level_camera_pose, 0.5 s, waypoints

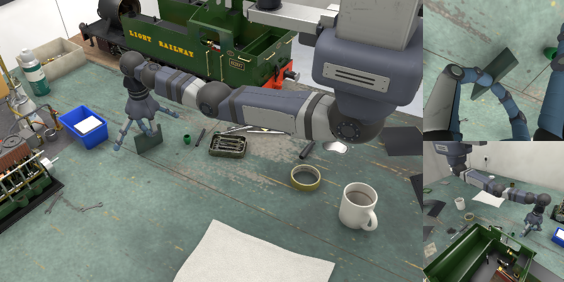R -250 780 920, 0 100 0, 65 0 -76, 2, tips 0 -13 133, 112 0 131, 0 5 133, -111 0 132. Base. Camera 849, -4 67 74, 100 6 0
R438695480500600500565500424002t500500500i500500500m500500500r500500500 B500500500

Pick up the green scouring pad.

R438685480500600499565500424000t500501499i501500500m500499499r499500500
